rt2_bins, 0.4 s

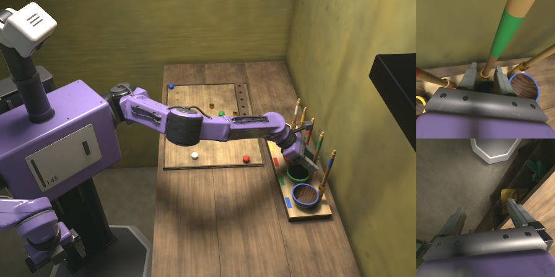R 355 -161 182, 0 0 -100, 0 100 0, 94. L 559 642 112, 65 41 -64, 53 -85 0, 40. Base. Camera 930 -194 1058, -52 49 -70, 68 73 0

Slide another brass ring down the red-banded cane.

0 128 128 128 128 128 128 0 107 119 143 128 128 128 147 128 128 128
